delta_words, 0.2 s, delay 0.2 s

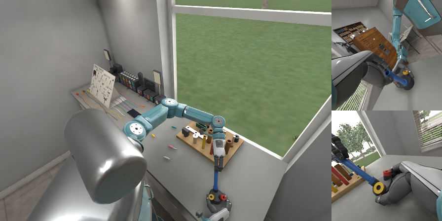R 201 844 306, 5 37 93, 100 0 -6, 60, tips 14 8 124, 24 84 125, 6 83 125. L 207 721 394, -4 88 -47, 9 48 88, 9, tips 14 -35 123, 24 -61 125, 6 -56 124. Base. Camera 863, -4 65 76, 100 6 0

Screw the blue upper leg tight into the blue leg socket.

R down 1 tipaway 0 close 15t503522498i499489499m500491498 L left 1 down 1 tipnear 1 cw 44 tipright 24 close 9t500493498i499507498m500501501 B500500500
